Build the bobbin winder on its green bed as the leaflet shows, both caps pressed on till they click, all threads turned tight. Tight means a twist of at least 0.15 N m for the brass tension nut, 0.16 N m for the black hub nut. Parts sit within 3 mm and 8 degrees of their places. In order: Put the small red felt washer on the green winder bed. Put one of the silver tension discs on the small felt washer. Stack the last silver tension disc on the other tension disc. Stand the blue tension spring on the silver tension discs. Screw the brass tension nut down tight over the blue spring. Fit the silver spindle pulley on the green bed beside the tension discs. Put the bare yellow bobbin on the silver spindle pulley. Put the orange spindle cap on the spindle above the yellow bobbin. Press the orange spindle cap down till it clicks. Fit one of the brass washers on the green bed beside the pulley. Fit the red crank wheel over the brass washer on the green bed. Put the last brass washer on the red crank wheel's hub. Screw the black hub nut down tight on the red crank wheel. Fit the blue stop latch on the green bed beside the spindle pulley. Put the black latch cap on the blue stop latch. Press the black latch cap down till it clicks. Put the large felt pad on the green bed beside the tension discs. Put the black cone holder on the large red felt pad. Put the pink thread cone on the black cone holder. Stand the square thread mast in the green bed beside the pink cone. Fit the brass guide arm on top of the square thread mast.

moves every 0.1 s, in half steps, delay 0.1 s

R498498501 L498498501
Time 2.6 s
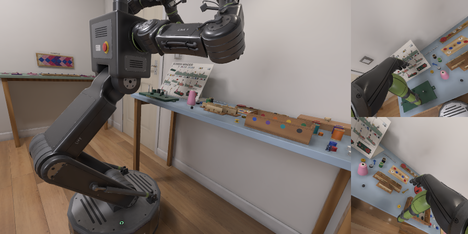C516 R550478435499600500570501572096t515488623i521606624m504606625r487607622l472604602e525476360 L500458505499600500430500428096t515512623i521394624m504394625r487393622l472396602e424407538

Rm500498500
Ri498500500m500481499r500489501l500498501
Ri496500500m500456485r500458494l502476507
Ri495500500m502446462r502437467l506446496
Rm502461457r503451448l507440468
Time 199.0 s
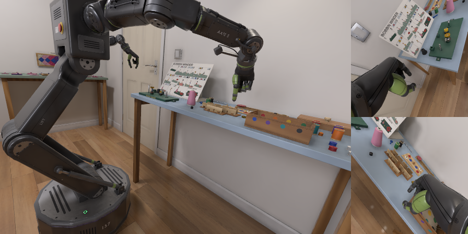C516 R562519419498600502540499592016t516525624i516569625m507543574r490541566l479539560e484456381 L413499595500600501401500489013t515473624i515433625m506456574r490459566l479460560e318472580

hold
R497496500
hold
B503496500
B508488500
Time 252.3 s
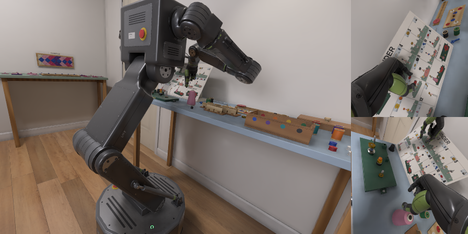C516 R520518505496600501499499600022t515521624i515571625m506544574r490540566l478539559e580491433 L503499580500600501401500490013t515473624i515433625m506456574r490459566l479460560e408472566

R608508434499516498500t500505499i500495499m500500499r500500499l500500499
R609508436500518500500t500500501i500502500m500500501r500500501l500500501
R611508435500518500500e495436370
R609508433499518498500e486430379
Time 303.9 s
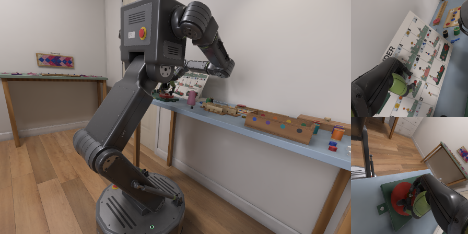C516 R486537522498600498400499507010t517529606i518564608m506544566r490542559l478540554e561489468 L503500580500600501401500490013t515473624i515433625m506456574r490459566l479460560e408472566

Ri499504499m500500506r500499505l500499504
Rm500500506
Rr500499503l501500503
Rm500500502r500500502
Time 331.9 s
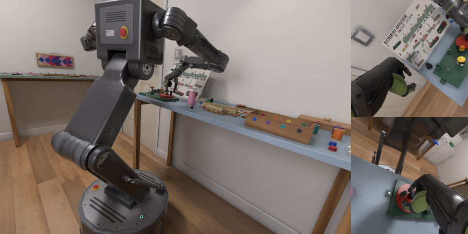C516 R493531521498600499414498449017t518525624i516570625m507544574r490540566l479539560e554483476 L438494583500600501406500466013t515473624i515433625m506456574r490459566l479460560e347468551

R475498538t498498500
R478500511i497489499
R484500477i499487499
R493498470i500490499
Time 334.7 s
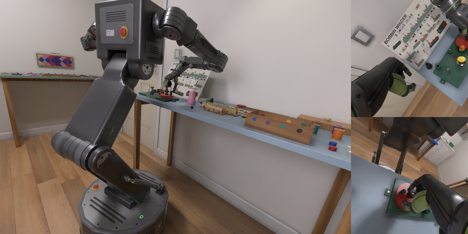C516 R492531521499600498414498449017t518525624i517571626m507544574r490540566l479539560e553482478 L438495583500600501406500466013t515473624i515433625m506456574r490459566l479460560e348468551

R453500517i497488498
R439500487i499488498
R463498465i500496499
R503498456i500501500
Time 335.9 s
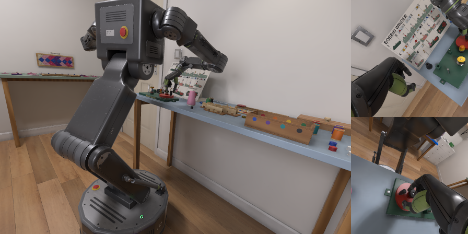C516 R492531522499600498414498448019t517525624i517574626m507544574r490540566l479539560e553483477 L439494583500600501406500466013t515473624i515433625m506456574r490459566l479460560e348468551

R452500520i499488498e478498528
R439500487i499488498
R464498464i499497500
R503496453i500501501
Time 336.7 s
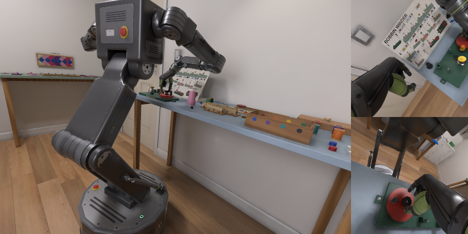C516 R485531519499600500414499449028t508514625i515570626m507544574r490540566l479539560e552484477 L438495583500600500406500466013t515473624i515433625m506456574r490459566l479460560e347467551

R537498530t503505500
R497500540t499500500
R477498539t497498500
R475498540i499497500
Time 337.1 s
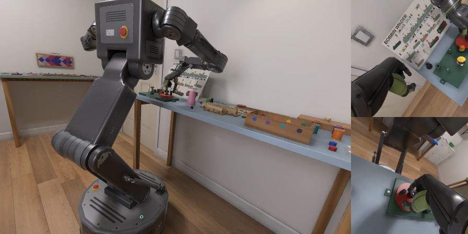C516 R492531522499600498414498448018t517525624i517573626m507544574r490540566l479539560e553483478 L439494583500600501406500466013t515473624i515433625m506456574r490459566l479460560e347467551

R480500510i499489499
R484500475i499487498e510498490
R493498470i499490498
R500496483
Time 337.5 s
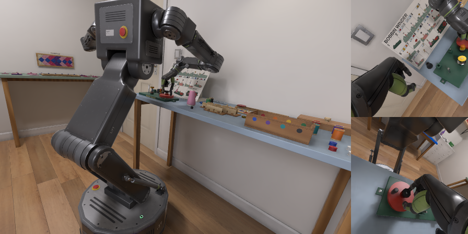C516 R486532524499600499414498449019t515524624i515571625m507544574r490540566l479539560e551483480 L438495584500600500406500466013t515473624i515433625m506456574r490459566l479460560e348468551

hold
hold
Ri500498500
hold
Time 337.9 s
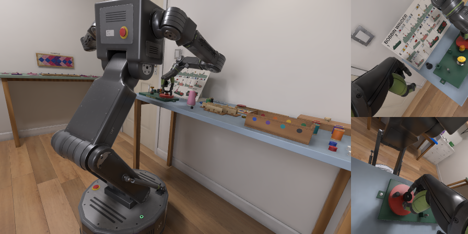C516 R486531522499600499414499449017t515523624i515568625m507544574r490540566l479539560e552483479 L438494583500600501406500466013t515473624i515433625m506456574r490459566l479460560e347468551

R505498496
R529498489i500499500
R548498485
R530498503i501496499
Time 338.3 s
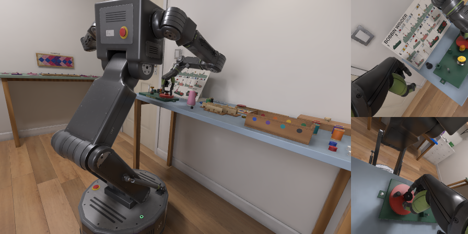C516 R488531522499600499414498449019t515523624i514571626m507544574r490540566l479539560e553483478 L438495583500600500406500466013t515473624i515433625m506456574r490459566l479460560e348468551

R497498527
R479498540i501493499
R472496543
R452498522i498486498
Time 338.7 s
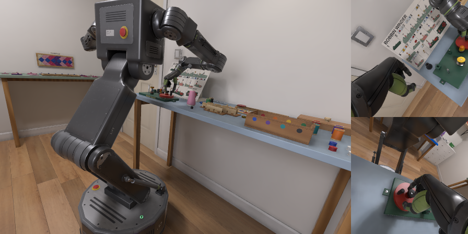C516 R490531523498600498415497448023t515523624i517579626m507544574r490540566l479539560e551483480 L439494582500600501406500466013t515473624i515433625m506456574r490459566l479460560e348468551

R439500490i499485498
R463500465i500496499
R503498456i500503501
R523496456i500505501
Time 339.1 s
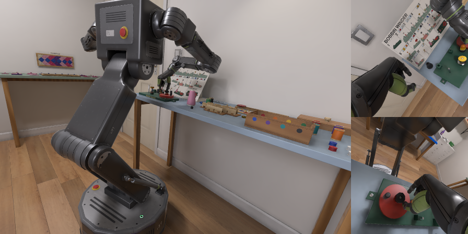C516 R480531524499600499414499449016t514523624i515565624m507544574r490540566l479539560e548485483 L438495584500600500406500466013t515473624i515433625m506456574r490459566l479460560e348468551

R527498463t508502500
R542498487t511508500e519488481
R549498514t513512499
R523498542t505506500
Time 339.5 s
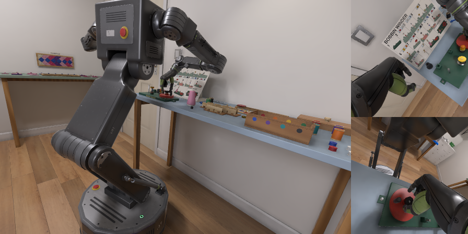C516 R487531519499600499414499449022t513520624i515570625m507544574r490540566l479539560e553484477 L439495583500600501406500466013t515473624i515433625m506456574r490459566l479460560e347468551

R483500552t501500500
R457498529t498498500
R455500488t497498500i499492499
R482500451
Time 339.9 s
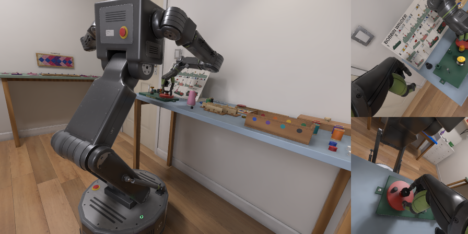C516 R485531526499600499414498449019t517524624i515572626m507544574r490540566l479539560e549483482 L438495583500600501406500466013t515473624i515433625m506456574r490459566l479460560e348468551

R519498442i500499500
R545498470t505504500i500501500
R547498510t507508500
R517498544e487486529
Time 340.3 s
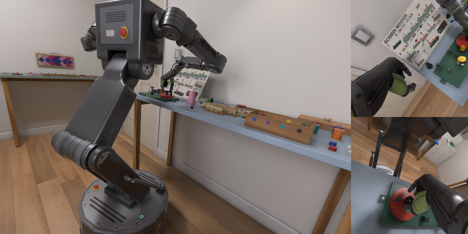C516 R487532519499600500414499449021t513520624i515570625m507544574r490540566l479539560e553484476 L439495583500600501406500466013t515473624i515433625m506456574r490459566l479460560e348468551

R480498554t500501500
R457498529i499496500
R452500488t499499500i499491499
R480498452
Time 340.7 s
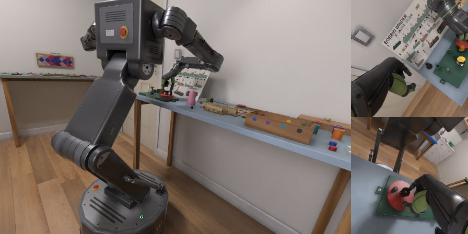C516 R485531526499600499414498449019t515524624i515573626m507544574r490540566l479539560e549483483 L438495583500600501406500466013t515473624i515433625m506456574r490459566l479460560e348468551

R521496443i500499500
R547498469t505504500i500501500
R551500505t510508500
R519498543t504504500
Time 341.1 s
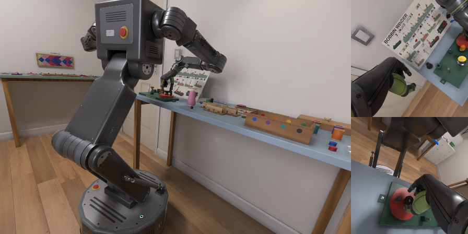C516 R487532519499600499414499449021t512521625i515570625m507544574r490540566l479539560e553484476 L438495583500600501406500466013t515473624i515433625m506456574r490459566l479460560e347468551

R480498554t501500500
R455498530t500499500i499495499
R452498488t499499500i499491499
R482498451i500497500e516502478
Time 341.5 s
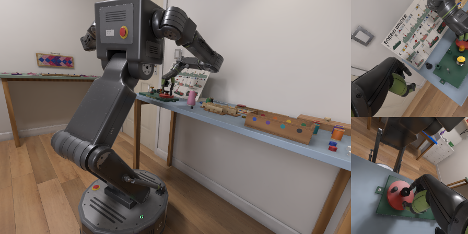C516 R485532526499600499414498449020t516523624i515572625m507544574r490540566l479539560e549484482 L438495583500600501406500466013t515473624i515433625m506456574r490459566l479460560e348468551

R522498442e534494458
R545498470i500501500
R549498506t510508500
R519498543t503504500
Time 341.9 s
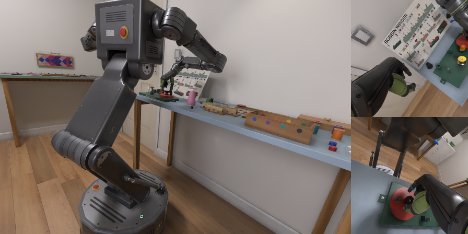C516 R487532519499600499414499449021t513521625i515570625m507544574r490540566l479539560e553483477 L438495583500600501406500466013t515473624i515433625m506456574r490459566l479460560e347468551

R480498551t501501500
R457498529t499499500i499495500
R453498490t499499500i499491499
R480500452
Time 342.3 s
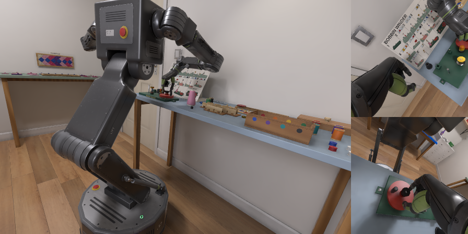C516 R487531526498600499414498449021t516524624i515575626m507544574r490540566l479539560e549483482 L438494583500600501406500466013t515473624i515433625m506456574r490459566l479460560e348468551

R517498441i500499500
R526498474t504503500i500501500
R518498511t510508500
R506498523t506507499
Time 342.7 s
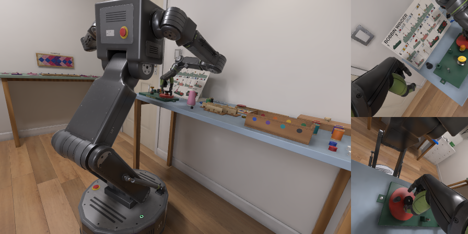C516 R486532519499600500414499449023t512519625i515570625m507544574r490540566l479539560e552484477 L438495583500600501406500466013t515473624i515433625m506456574r490459566l479460560e347468551

Rt502502500
Rt500499500
hold
Rt499499500
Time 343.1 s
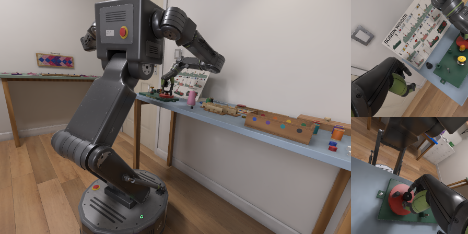C516 R486532523499600499414498449018t516524624i515570625m507544574r490540566l479539560e551484479 L438495583500600500406500466013t515473624i515433625m506456574r490459566l479460560e347468551

R500498497
R499496498
R499492498500500497500
R499488498500494497500
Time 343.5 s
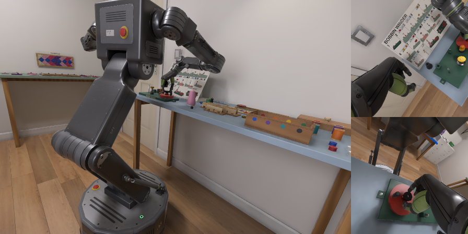C516 R486532522499600499414499449019t516523624i515570625m507544574r490540566l479539560e551484479 L438495583500600501406500466013t515473624i515433625m506456574r490459566l479460560e347468551

R500490497502462499500e483484532
R500494497502426499500e464480556
R500498500499410498500
R499498498499408498500e454460566
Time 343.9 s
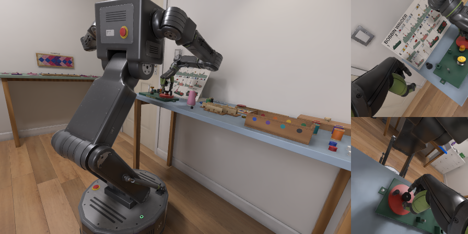C516 R486530522500600501432501427019t516523624i515570625m507544574r490540566l479539560e547481486 L438495583500600501406500466013t515473624i515433625m506456574r490459566l479460560e347468551

R500496497500408500500e460434564
R503496498500416500500e463432554
R503498498499448498500
R500498497499482498500e486482515
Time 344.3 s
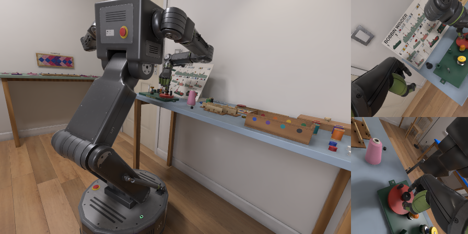C516 R486530523500600500493500400019t516523624i515570625m507544574r490540566l479539560e538470499 L438495583500600501406500466013t515473624i515433625m506456574r490459566l479460560e347468551

hold
hold
R500502497t500505500i500495500
R498506497
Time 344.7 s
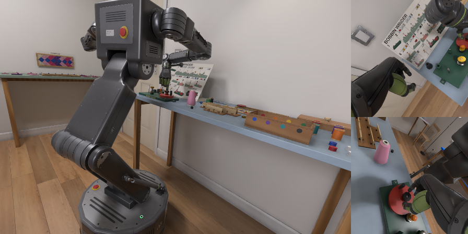C516 R486530522501600500501500400019t516523624i515570625m507544574r490540566l479539560e537467500 L438495583500600501406500466013t515473624i515433625m506456574r490459566l479460560e348468551

Ri500501500
R500502497501502502500i500496499
R502500499501516502500t500508498i501489498m500500498r500500498l500500498
R500498497500530500500t500510497i501488497m500500497r500500497l501500497
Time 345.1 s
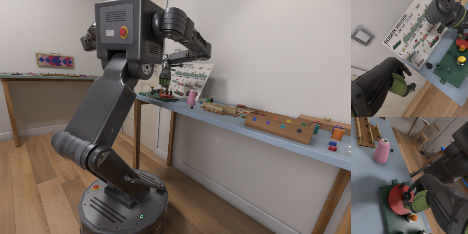C516 R486531522500600500500500400015t516527625i515569625m507544574r490540566l479539560e537468500 L438495583500600501406500466013t515473624i515433625m506456574r490459566l479460560e348468551

R500498497500536500500t500507498i501491498m500500497r500500497
R502498499500536500500t501507498m500500497r500500497l501501497
R500498497501536502500t503507498m500500497r500500497
R500498497503536500500m500500497r500500497l500500498
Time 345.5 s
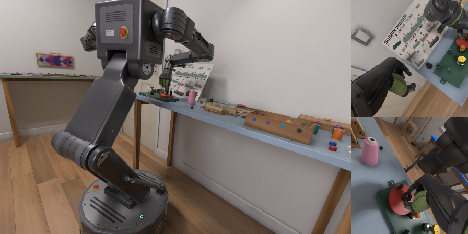C516 R486531522500600500476500403013t513527624i515567625m507544570r490540563l479539556e540470497 L438495583500600501406500466013t515473624i515433625m506456574r490459566l479460560e348468551

R500498497502526499500t504508498m500500497r500500497l500500498
R502498499500516500500m500500497l500500498
R502498499501514502500t504510498i501491498m500500497r500501497l500501498
R500498497501514502500t504512497i501489497m500500497l500501498e508496494
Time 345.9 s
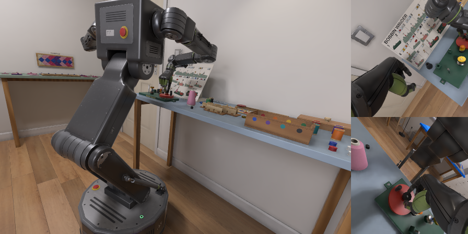C516 R486531522501600500457500410012t514528623i515566625m507544566r490540559l479540553e544471494 L438495583500600501406500466013t515473624i515433625m506456574r490459566l479460560e347468551

R500498497500512500500t505513497i502487496m500501498
R499498498500512500500t505515496i502485496r499501499l500501499
R500498497500498500500t506516496
Rr500501499
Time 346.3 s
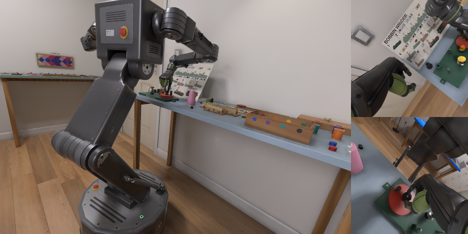C516 R486531522500600500450500414012t513528623i516566625m507545563r490541557l478541552e545470493 L438495583500600501406500466013t515473624i515433625m506456574r490459566l479460560e347468551

Rr500502499
Ri501485495m500500499
hold
R500498497501504502500t507517495i502484495
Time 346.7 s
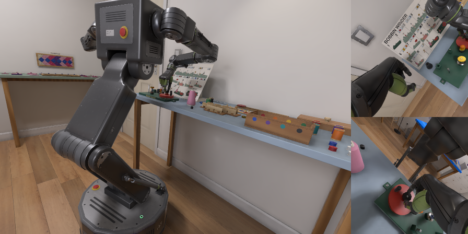C516 R486531522500600500452500412012t513528624i516566625m507545563r490543556l478542551e545470493 L438495583500600500406500466013t515473624i515433625m506456574r490459566l479460560e347468551

R500498497501518502500
R502498499500532500500
R502498499500540500500
R500498497502538499500
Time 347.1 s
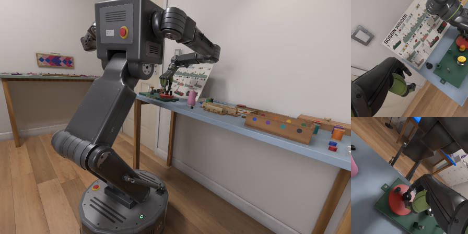C516 R486531522500600499438500421012t512529624i517565625m507545562r490543556l478542551e547471491 L438495583500600501406500466013t515473624i515433625m506456574r490459566l479460560e347468551

R500498497503522500500t510517495
R502498499501508502500
hold
Rt512517495
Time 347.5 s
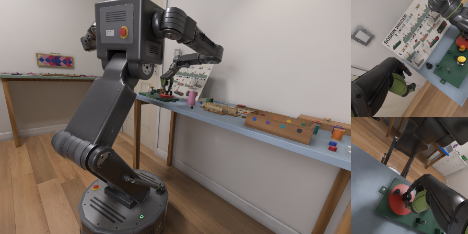C516 R486531522500600500428500430011t511529623i517565625m507545562r490543556l478542551e550472487 L438495583500600501406500466013t515473624i515433625m506456574r490459566l479460560e347468551

Rt509512497i500489497
Rt503504499i500497499
Rt500499500i500501500
Rt500497500i500503500
Rt500495500i500504500
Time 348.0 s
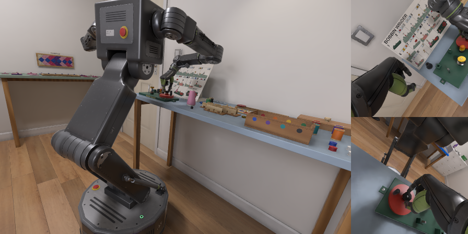C516 R486531522500600500428500430013t511528623i517567625m507545562r490543556l478542551e550472487 L438495583500600501406500466013t515473624i515433625m506456574r490459566l479460560e347468551

hold
hold
Rt502498500i499501500m500499505r500498504l500499501
Rt503498501i499501500m500499506r500499503l501498505
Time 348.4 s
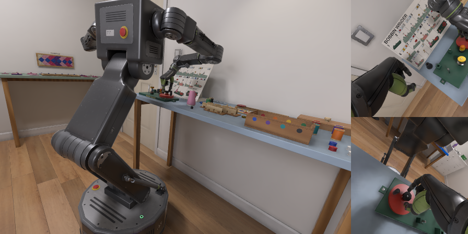C516 R486531522500600500428500431019t511523623i517571625m507545562r490543556l478542551e550472487 L438495583500600501406500466013t515473624i515433625m506456574r490459566l479460560e347468551

Ri499501500m499500506r500498507l500499504
R500494497t502499501i499501500m499500506r500499504l500499503
R500482497500502500500m500500506r500500504l500500502
R504470495500508500500t501500500m500499504r500500502e511480495
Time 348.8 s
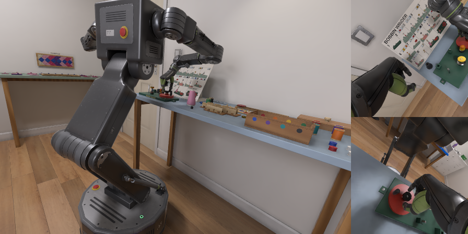C516 R486531522500600500428500431022t514521624i516572625m506544570r490541562l478540556e550472487 L438495583500600501406500466013t515473624i515433625m506456574r490459566l479460560e347468551

R515468487500526500500m500500502r500500502l501500502e529478472
R528474480500542500500r500500502
R535484477500548500500r500500502l500500502
R537492476500550500500r500499501
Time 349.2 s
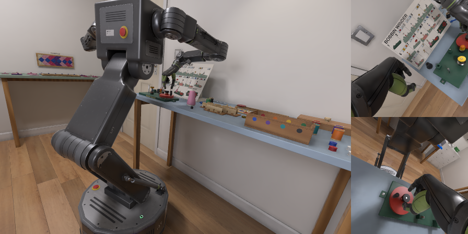C516 R489525520501600500417500445022t515521624i515572625m506543574r490541565l479539558e556468481 L438495583500600500406500466013t515473624i515433625m506456574r490459566l479460560e347467551

R535494477501550502500l500500501
R535496480498548501500
R534498483498548501500e527488436
R534500485500548500500
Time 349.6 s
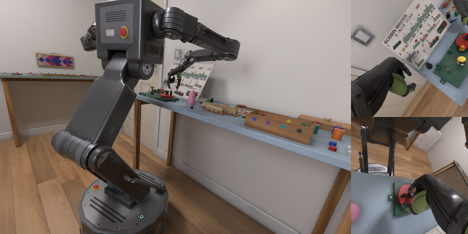C516 R497524516500600499402500479022t515521624i515572625m506543574r490540566l478539559e565467466 L438495583500600501406500466013t515473624i515433625m506456574r490459566l479460560e347467551

R535500487500548500500
R535500487500550500500
R535500487500550500500
R535502490501548502500
